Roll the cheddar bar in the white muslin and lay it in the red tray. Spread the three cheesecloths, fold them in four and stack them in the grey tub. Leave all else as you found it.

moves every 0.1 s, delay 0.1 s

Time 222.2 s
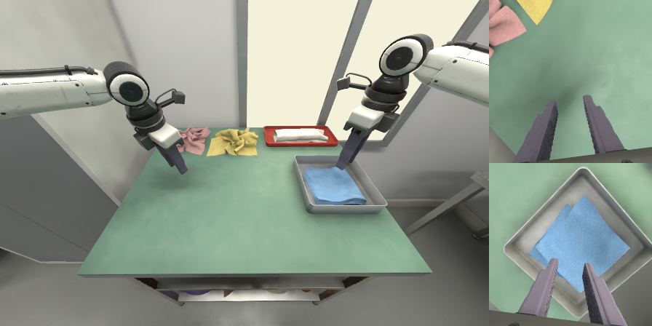C543 R575580338500600500578499563037e619524278 L451588344503598519583508445039e392516280 E500543

R495501495499489500500 L508502520501484497500
R494501496500489500500 L509502521502484497503
R495500496500490500500 L510502521502485497500
R495500496500490500500 L510502521502485497500
R494500496500489500500 L509502521502485497500
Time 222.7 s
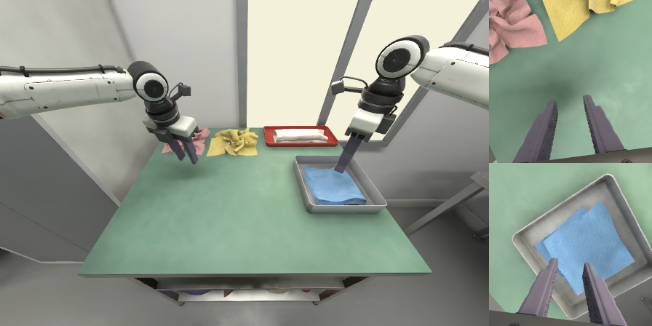C543 R572580336501600500564500577037e618525278 L456590355502597522596504472039e399517287 E500543

R495501496500489501500 L509502521502485497500e518499511
R495500496500489501500 L510503522502485498500
R495500496500490500500 L511503524502485498500
R494501496500490500500 L512506528503485499500
R494501496500489500503 L514507532504485500500
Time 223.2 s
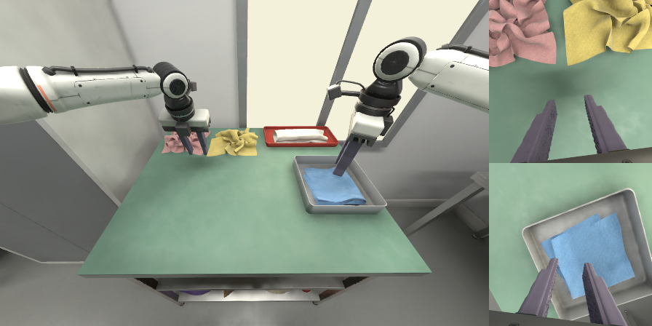C543 R569581334500600500547500588037e619525278 L461592367499597526600500501042e410518293 E500543

R495500496500489500500 L515511535505485501500
R495500495500489500500 L515513536505485501500
R495500495499489500500 L513516534505485501500
R495500496499490500500 L510518530505486501500
R495500497500491500500 L506521523504489501500
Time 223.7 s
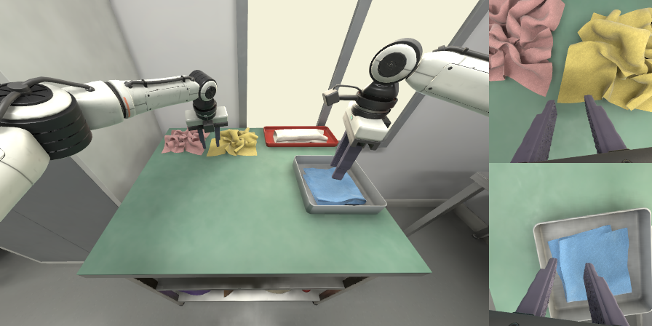C543 R566581331500600500527500596040e618526279 L469599386490595531596501529042e433526301 E500543

R496500497500492500500 L502522516503493500500
R497500498500494500500 L500521509
R497500498500496500500 L499518505
L500513503
R500500500500499500500 L500508501500500501500
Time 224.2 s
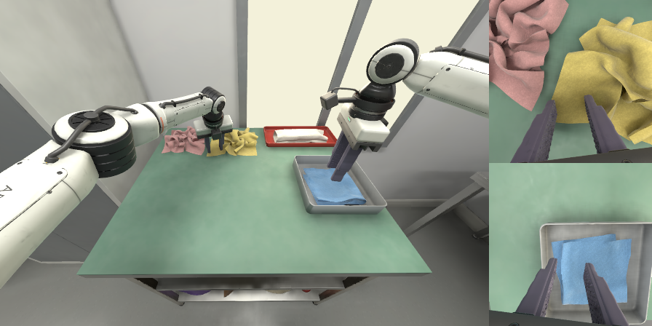C543 R565581330501600500516500599040e618526279 L469610392487593533593500538042e447537302 E500543

hold
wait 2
L500502500500500500490
L500502500500500500490
hold
hold
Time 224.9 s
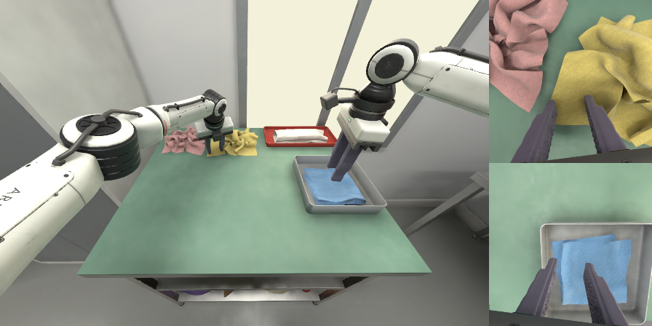C542 R565581330501600500515500599040e618526279 L469610392486593533593500538042e447537302 E500543

L500501500500500500497
L499501500500500500504
hold
hold
L500501500499500500490
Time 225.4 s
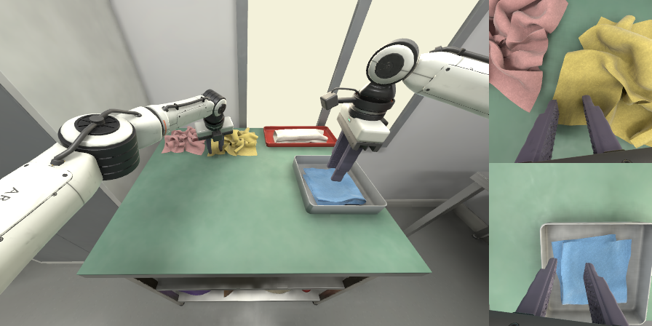C543 R565581330501600500515500599040e618526279 L469610392486593533593500538036e447537302 E500543

L500502500499500500490
L500502500500500500490
L500502500500500500497
L499502500500500500504
hold
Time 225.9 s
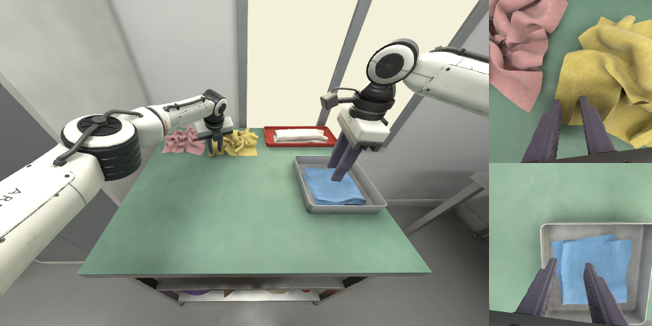C542 R565581330501600500515500599040e618526279 L469610392486593533593500538029e448537302 E500543

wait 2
L500502500500500500490
L500501500500500500490
L500501500500500500490
hold
L500501500500500500504
